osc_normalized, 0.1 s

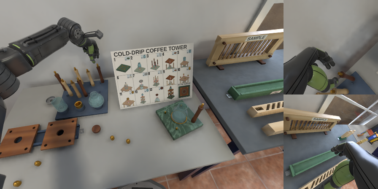R 521 -522 1092, -1 0 -100, 76 -64 0, 96, tips 15 -12 123, 21 106 124, 4 106 125, -13 107 122, -28 104 102. L 706 269 905, 0 0 -100, -100 0 0, 30, tips 14 -24 124, 24 -69 125, 6 -69 126, -10 -40 66, -21 -39 60. Base. Camera 102 1 1308, 66 2 -75, 2 -100 0

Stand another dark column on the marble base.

[0.000, 0.000, 0.000, 0.000, 0.000, 0.000, -1.00, 0.000, 0.000, 0.000, 0.000, 0.000, 0.000, 0.000, 0.000, 0.000, 0.000, 0.000, 0.000, 0.000, 0.000, 0.000, -0.001, 0.000, -0.004, 0.000, 0.000, 0.000, 0.37, 0.000, 0.000, 0.000, 0.000, 0.000, 0.000, 0.000, 0.000, 0.000, 0.000, 0.000, 0.000, 0.000, 0.000, 0.000, 0.000, 0.000, 0.000]
